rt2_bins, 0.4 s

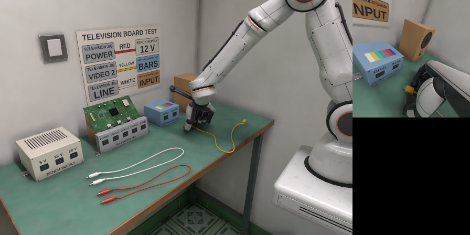R 631 -31 -2, 26 9 -96, 31 -95 0, 16, tips 24 40 154, 24 93 156, 9 62 106, -14 57 94, -30 56 84. Base. Camera 45 789 508, 57 -71 -41, -78 -63 0

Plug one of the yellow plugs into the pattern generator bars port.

0 128 128 128 128 128 128 239 128 131 127 129 123 127 128 128 128 128 128 128 128 128 128 128 128 128
